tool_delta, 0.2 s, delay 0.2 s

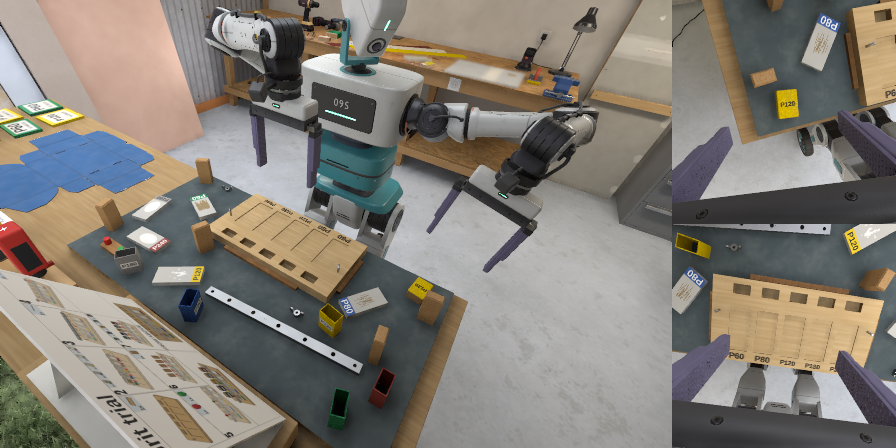R -80 385 617, 0 100 0, -85 0 52, 128. L 305 463 488, -23 97 1, -79 -20 58, 128. Base. Camera 1512, 5 65 76, 100 -8 0

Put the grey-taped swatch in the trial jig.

R500500500 L562552549473517516500 B500500500
